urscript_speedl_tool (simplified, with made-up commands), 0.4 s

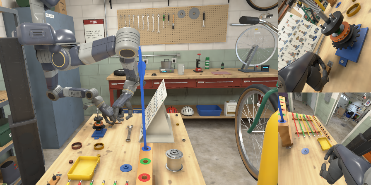R -82 377 881, 16 97 -20, -79 0 -61, 4, tips 18 33 106, 18 61 108, 7 44 74, -10 40 66, -21 39 60. L -198 526 1182, 17 97 16, -83 5 56, 0, tips 18 -37 106, 19 -53 108, 7 -44 68, -10 -41 61, -21 -40 55. Base. Camera 1393, -1 26 97, 100 3 0

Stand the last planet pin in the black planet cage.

right: speedl(in_tool([0.000, 0.000, 0.000, 0.00, 0.00, 0.00]), a=5)
right: rq_move(243)
right: set_thumb([0.000, 0.000, 0.000])
right: set_index([0.000, 0.000, 0.000])
right: set_middle([0.000, 0.000, 0.000])
right: set_ring([0.000, 0.000, 0.000])
right: set_little([0.000, 0.000, 0.000])
left: speedl(in_tool([-0.009, -0.003, -0.041, 0.00, 0.00, 0.01]), a=5)
left: rq_move(255)
left: set_thumb([0.000, 0.000, 0.000])
left: set_index([0.000, 0.000, 0.000])
left: set_middle([0.000, 0.000, 0.000])
left: set_ring([0.000, 0.000, 0.000])
left: set_little([0.000, 0.000, 0.000])
set_base([0.000, 0.000, 0.000])
